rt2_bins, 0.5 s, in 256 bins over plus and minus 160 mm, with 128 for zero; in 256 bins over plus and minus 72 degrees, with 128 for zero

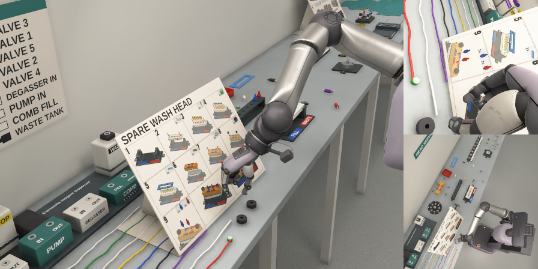R 410 212 93, 0 0 -100, 77 64 0, 13, tips 13 22 104, 13 58 105, 6 36 63, -8 34 56. Base. Camera -9 1015 711, 48 -75 -45, -86 -51 -5

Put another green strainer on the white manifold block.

0 124 154 105 128 128 133 213 128 128 128 128 128 128 128 128 128 128 128 128 128 128 128
